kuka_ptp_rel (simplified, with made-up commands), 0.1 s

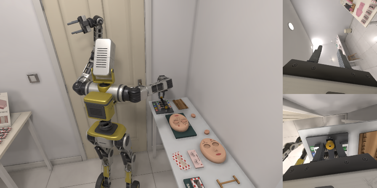R joints 91 43 -110 66 -82 73 -10, 542 -329 65, 0 0 -100, 52 -85 0, 34. L joints 122 -7 -10 61 -148 -103 60, 128 241 785, -81 57 -15, -6 -33 -94, 50. Torso joints 459. Base. Camera -905 -565 960, 82 26 -51, 28 -96 -3

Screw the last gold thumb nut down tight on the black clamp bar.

R: PTP_REL {A1 -0.44, A2 0.03, A3 0.72, A4 -0.11, A5 -0.43, A6 0.19, A7 -11.29}
